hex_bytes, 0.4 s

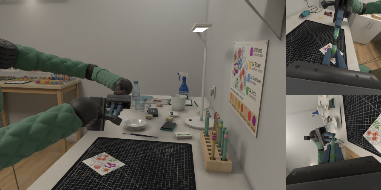R -139 262 806, 15 35 93, -6 94 -34, 12. L -124 297 902, -15 43 -89, -99 0 16, 15. Base. Camera 457, 0 22 97, 100 0 0

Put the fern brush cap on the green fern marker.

7FB7FE81A800800800FF5800800800800800800FF4800800800
